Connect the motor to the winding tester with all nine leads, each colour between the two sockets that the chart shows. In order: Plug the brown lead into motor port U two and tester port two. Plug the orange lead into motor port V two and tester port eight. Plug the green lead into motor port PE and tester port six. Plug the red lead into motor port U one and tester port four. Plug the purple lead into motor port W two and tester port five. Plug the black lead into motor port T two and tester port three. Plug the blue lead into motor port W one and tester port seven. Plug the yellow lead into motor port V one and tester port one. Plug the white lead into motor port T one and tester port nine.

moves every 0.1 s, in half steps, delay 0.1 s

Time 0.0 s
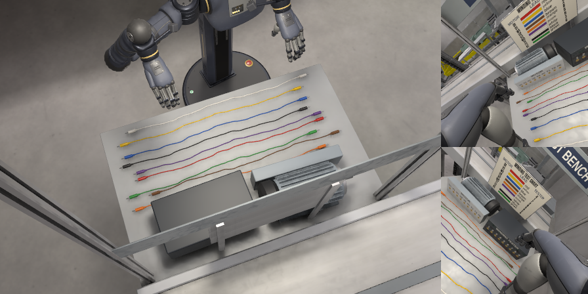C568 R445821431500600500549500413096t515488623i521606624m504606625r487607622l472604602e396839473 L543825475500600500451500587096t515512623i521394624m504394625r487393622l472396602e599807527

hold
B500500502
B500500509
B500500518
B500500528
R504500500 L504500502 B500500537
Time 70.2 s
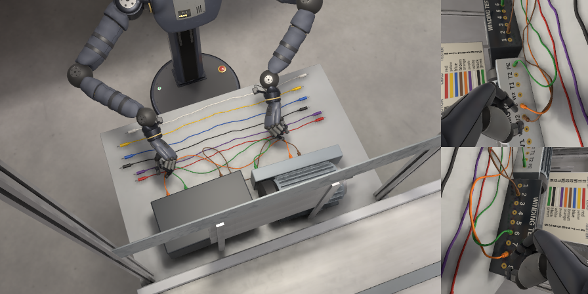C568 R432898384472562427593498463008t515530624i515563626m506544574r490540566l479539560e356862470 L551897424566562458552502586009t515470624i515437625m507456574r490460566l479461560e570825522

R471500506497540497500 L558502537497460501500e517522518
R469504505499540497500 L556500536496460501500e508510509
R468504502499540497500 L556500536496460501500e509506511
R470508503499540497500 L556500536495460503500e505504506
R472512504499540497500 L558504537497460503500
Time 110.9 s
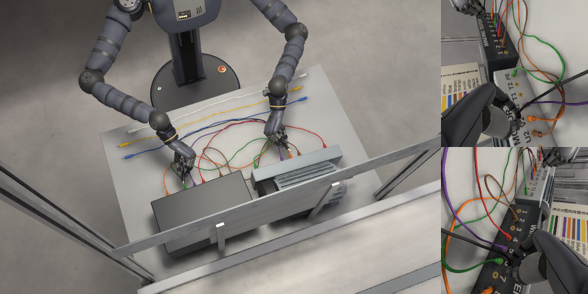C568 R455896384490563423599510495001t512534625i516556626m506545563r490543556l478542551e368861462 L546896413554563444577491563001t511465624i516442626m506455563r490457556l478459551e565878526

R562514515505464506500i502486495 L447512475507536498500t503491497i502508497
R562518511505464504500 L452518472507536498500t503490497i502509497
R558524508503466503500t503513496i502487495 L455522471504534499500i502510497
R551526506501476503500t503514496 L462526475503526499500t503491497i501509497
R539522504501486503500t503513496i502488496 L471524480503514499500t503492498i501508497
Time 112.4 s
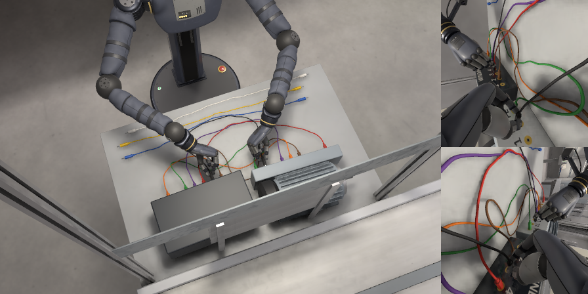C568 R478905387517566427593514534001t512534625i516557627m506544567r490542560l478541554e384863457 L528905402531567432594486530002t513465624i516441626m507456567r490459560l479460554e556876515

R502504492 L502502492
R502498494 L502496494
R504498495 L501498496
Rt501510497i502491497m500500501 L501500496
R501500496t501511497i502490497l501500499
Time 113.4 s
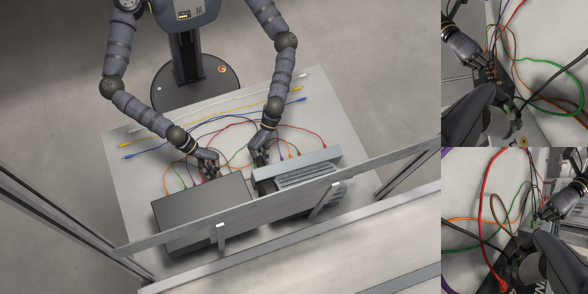C568 R479907385517565426593514534001t513534625i517556626m507544565r490542558l478541553e386864457 L529907400532567432594486531001t513465624i516442626m507456567r490459560l479460554e554876514

R498500508
R496498511t502512497i501489497 Lt500495498i501506498m500500501l500500501
R496496513t501509498i500492498m500500501r500499500 Lt500494498i501507498
R494490511t502508498m500499502r500499502l501499501 Li501506498m500500499r500500499l500499500
R495488509m500499503l501499502e490484497 Lt500495499i500505499m500500499l501500500
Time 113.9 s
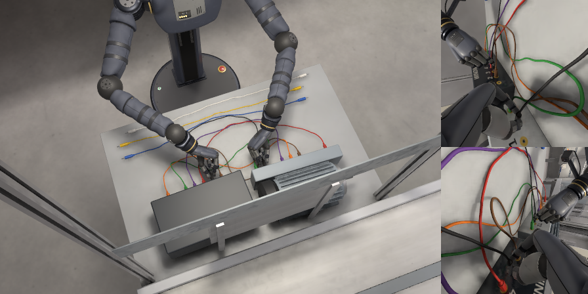C568 R478907387517565426593514533002t512535625i516557627m507545563r490543556l478542551e385864458 L529907399532567432594486531001t513465624i516442626m507456568r490458560l478460554e554876514

R498490506m500499503r500499503e494488498 Lr499500500
Rl500499502 Lm500500501r500500501
Lt500493498i501506498
Lt500492498i501507498m500500499r500500499l500500499
Lt501490497i502508497m500500498r500499498l500499499
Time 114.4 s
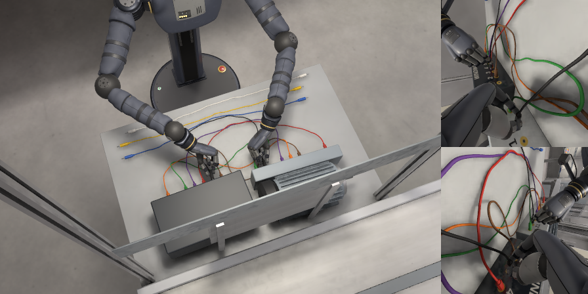C568 R478905388517565426593514534001t512534625i516557627m507544567r490541560l478540554e383862458 L529907400532567432594486531002t512465624i516442626m507456568r490459560l479460554e554876514

R500506494 Lt501489497i502509497m500500497l500499498
R498516485498500499500 Lt501490497m500500497r500499498l500499498
R500518485 Lt500493498i500506498
R502508488 Lt501495499i500504499m500500501l501500500
R502500492 Lr500501501l501501501
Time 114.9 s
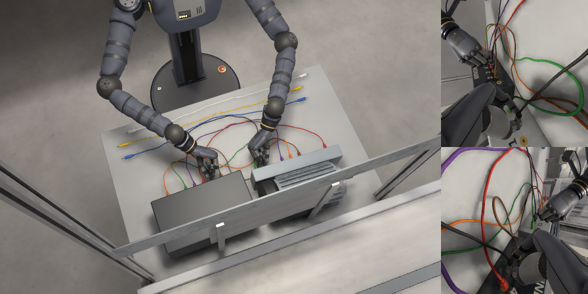C568 R478907386517564425593514533001t513534625i516557627m507544567r490541560l478540554e384864458 L529907399532567432594486531001t512465624i517442626m507456564r490458557l478459552e554876514

R503498490t500510497 Lm500500503r500501502l501501502
Rt500511497i502490497
Rt499512496i502488496m500500499r500501499l500501499 Lr500500502
Rt499512496i502487495m500501498r500501498l500501498 Lm500500501l500500501
Rt499513496i502487495m500500497r500501497
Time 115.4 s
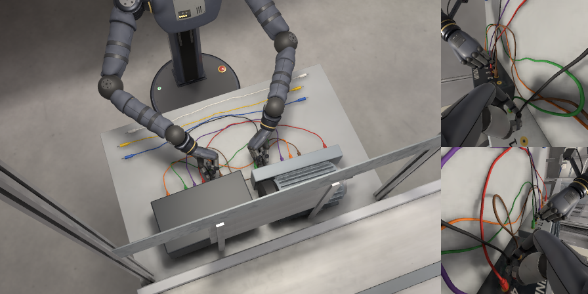C568 R478907385517564425593514534001t514534625i516556627m507544567r490542560l478540554e385864458 L529907400532566432594486531001t512465624i516442626m507456567r490459559l479460554e554876514

Rt499514496i502487495m500501497l500501498
hold
R501500498r499501499
R501500504
R500498508
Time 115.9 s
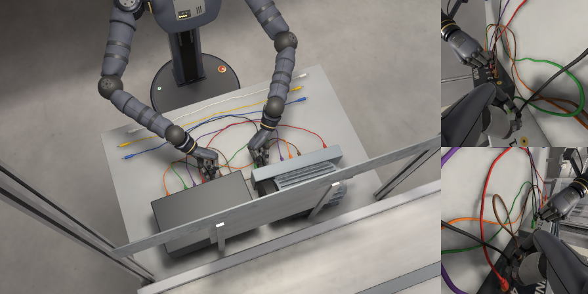C568 R478907385517564425593514533002t514534625i516556626m507545563r490543557l478542551e385864458 L529907400532566432594486531001t512465624i516442626m507456567r490458560l479460554e554876514

R498494512i502488496m500500499r500500499
R496490511t502510497i502491497 Li501506498
R497488510t503508498i501493498m500499502r500499501l501499501 Lt500495498r500500499
R498490506m500499503r500499502l501499502 Li500505498
Rt504509498m500499504r500499503
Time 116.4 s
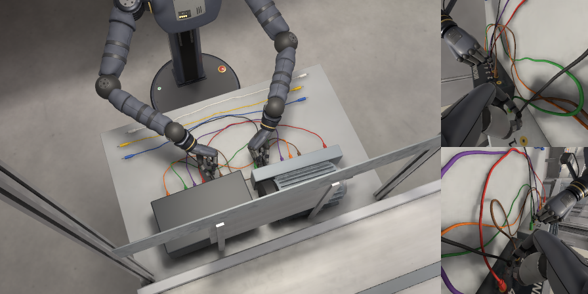C568 R478906388517564425593514533001t511534625i516556626m507545563r490543556l478541551e383863458 L529907399532567432594486531001t513465624i516442626m507456567r490458560l479460554e554876514

Rt503509498l501500502 Lt501495499
Lr500500501
hold
R504506495
R507516490
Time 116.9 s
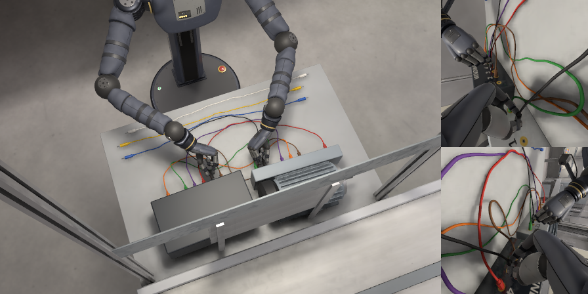C568 R478905388517564425593514533001t512535625i516557627m507544567r490542559l479541554e383863458 L529907399532567432594486531002t512465624i516442625m507456568r490458560l479460555e554876514

R508516488
R507508492
R502500492
R502498494
R502500494i502491497r500500501
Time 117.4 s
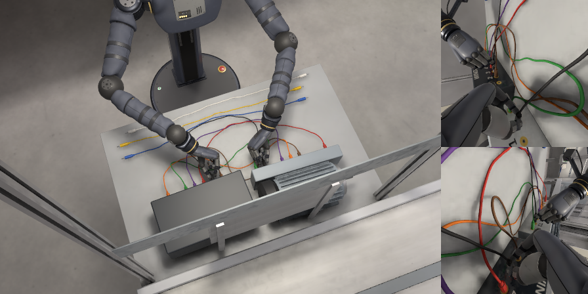C568 R479908386517564425593514533001t512535625i516557626m507544567r490542559l479541554e386864458 L529907399532567432594486531002t513465624i516442625m507456568r490458560l479460555e554876514

R502500494500500500500t502510497i502490497r500499500
Rt501512497i502489497m500500499r500500499l500500499
Rt500513496i501488496m500501498r500501498
Rt501514496i502487495m500500497r500501498l500501498
R498498499m500501497r500501498
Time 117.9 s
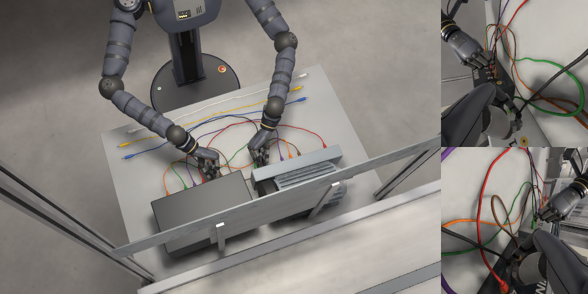C568 R479908385517565426593514533001t513534625i517556627m507544566r490542559l478541553e386864457 L529907399532566432594486531002t513466624i516442625m507456568r490458560l479460555e554876514

R495498503r500501498l500501498
R493498508t502513496i501488496
R494494513t503510497i500491497r500500499
R494490511t503508498i500493498m500499502r500499501l501499501
R498486508m500499503r500499502l501499502
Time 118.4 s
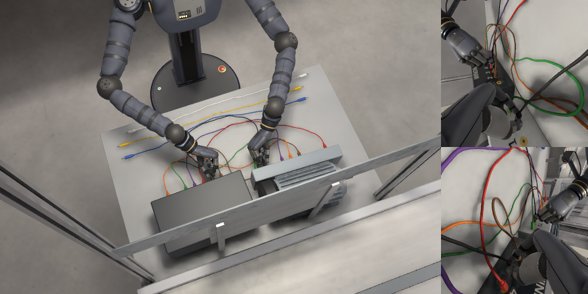C568 R478907387517564425593514533001t512535625i517556626m507545563r490543556l478542551e384864458 L529907399532567432594486531002t513465624i516442625m507456568r490458560l479460555e554876514

R498490506m500499503r500499503l501499503
Rm500500502
hold
hold
R499510491
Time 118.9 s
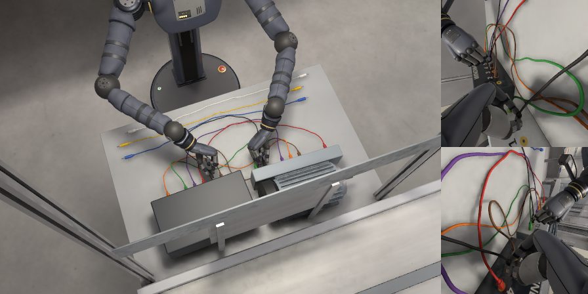C568 R477905388517564425593514533001t512535625i516557627m507544567r490542560l479541554e383863458 L529907399532567432594486531002t513465624i516442625m507456568r490458560l479460555e554876514

R499518483502498501500
R501516484
R504504489
R502500492
R502498494
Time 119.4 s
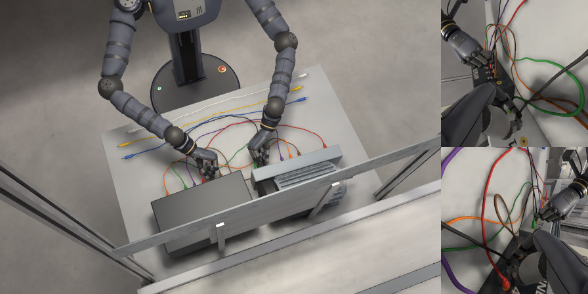C568 R478908385517565426593514534001t512535625i516557627m507544567r490542560l479541554e385864458 L529907399532567432594486531002t513465624i516442625m507456568r490458560l479460555e554876514

hold
hold
R503500505498500499500t502510498i501490497
R505498512t502511497i501489496r500500499
R502496515t502510498i501490497m500500499l500500499
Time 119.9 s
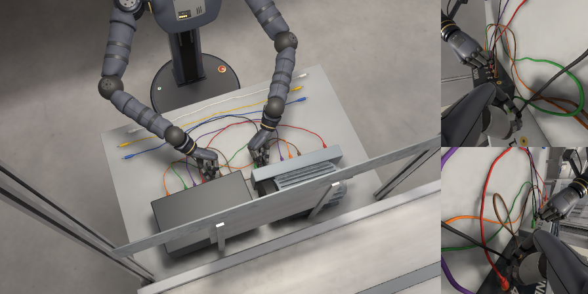C568 R478907385517565426593514534001t513535625i516557627m507544567r490542560l479541554e386864458 L529907399532567432594486531002t513465624i516442625m507456568r490458560l479460555e554876514

R498492514t502508498i501492498e488488498
R495490509m500500501l500499500
R496488507r500500501l500500501
Ri501491497
R499496502
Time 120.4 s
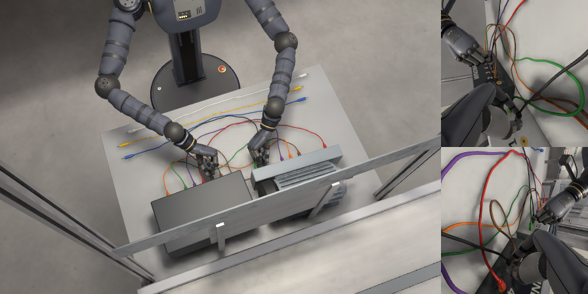C568 R478905388518564426593514534001t513535625i516557627m507544567r490542559l478540554e383862458 L529907399532567432594486531002t513465624i516442625m507456568r490458560l479460555e554877514

hold
hold
R502510492
R505518485
R506516487500498500500
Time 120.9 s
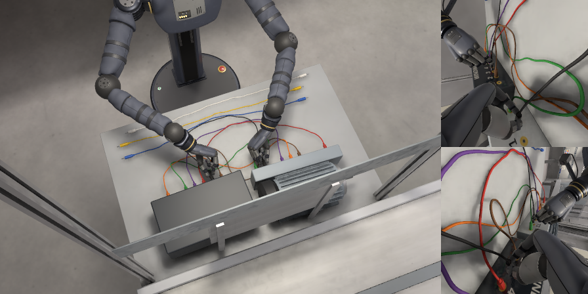C568 R478906387517565426593514534001t513535625i516556626m507544568r490542560l478541554e383862458 L529907399532567432594486531002t513466624i516442625m507456568r490458560l479460555e554876514

R503504490
R502500492
R502498492t501509497
Rt501511497i502491497
Rt501512497i502490497m500500499r500500499l501500499
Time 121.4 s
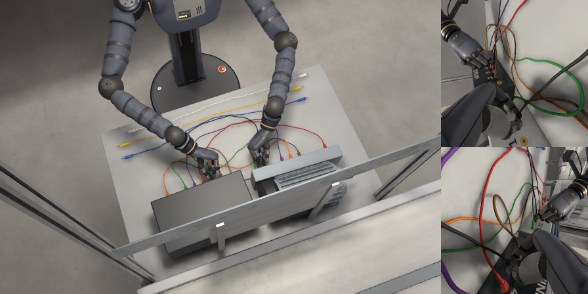C568 R478908385518565426592514535001t513534625i516556626m507544568r490542560l478541554e386864457 L529907399532566432594486531002t513466624i516442625m507456568r490458560l479460555e554876514

Rt501513496m500500498r500500498
Ri501489496m500500497r500501497l500501498
Rt500514495i501487495m500500497
R500500500t500514496l500501498
R500498506i502488496m500501498r499501499
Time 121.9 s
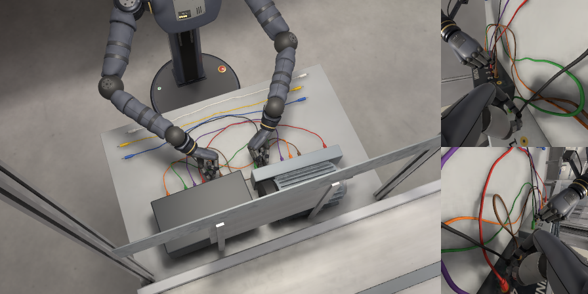C568 R478908385518565426592514535001t513534625i516555626m507544564r490543557l478542552e386864457 L529907399532566432594486531002t513466624i516442625m507456568r490458560l479460555e554876514

R499496510
R496492513t502511497i502491497
R494488511t502508498i501492498m500499501r500499501l500499501
R496488507m500499503r500499502l501499502
R499492504
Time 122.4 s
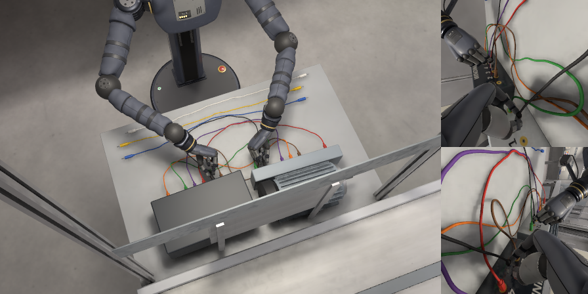C568 R478906388518564426593514535001t512535625i516557627m507545564r490543557l478541552e383863458 L529907399532567432594486531002t513466624i516442625m507456568r490458560l479460555e554877514

Rm500500503r500499502l501499502
hold
hold
R506508494
R512518489502500501500
R511516491
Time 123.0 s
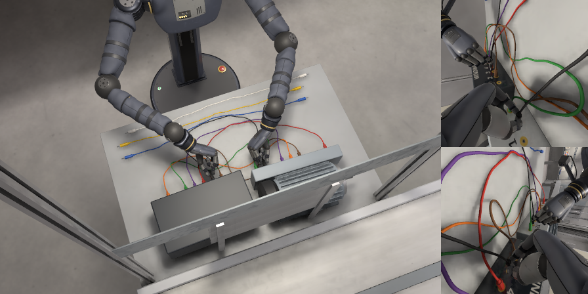C568 R478906387518564426593514535000t512535625i516557627m507544567r490541560l479540554e383863458 L529907399532567432594486531002t513466624i516442625m507456568r490458560l479460555e554876514

R507506492
R502500492
R502498494
Ri502491497
Rt502510497i502490496
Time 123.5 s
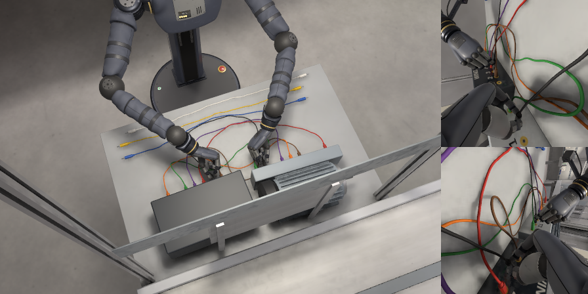C568 R480908386518565427592514535001t513535625i516556627m507544567r490541560l479540554e387864457 L529907399532566432594486531002t513466624i516442625m507456568r490458560l479460555e554876514

Rt502512497i502489496m500500499r500501499l500501499
Rt501513496i501489496m500500498r500501498
R499500496t501514496i502487496m500500497l500501498
R494500498m500500497r500501498
R491498503r500501498l500501498
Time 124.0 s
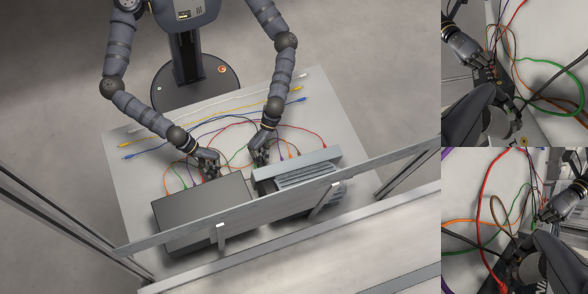C568 R480908386518565426592514535000t513535625i516556626m507545565r490542558l478541553e387864457 L529907399532566432594486531002t513466624i516442625m507456568r490458560l479460555e554876514

R491496508
R494494513t503510497i501490496
R494490511t503507498i500493497m500500501r500499501l501499501
R495486509m500500502r500499502l501499502
Rt502508498m500500503r500499503l501499503
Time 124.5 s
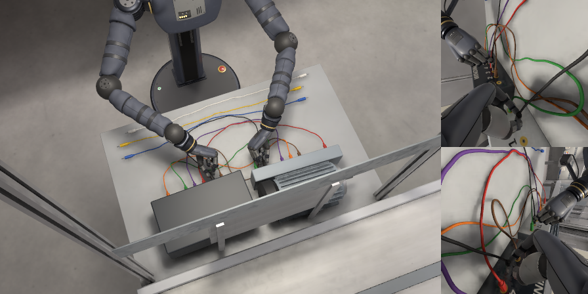C568 R478906387518565426593514535000t512535625i517556626m507544563r490543556l478542551e384863458 L529907399532567432594486531002t513466624i516442625m507456568r490458560l479460555e554877514

hold
hold
R505500497508510502500
R508502496513520504500m500499501r500500501
R509502497515522505500
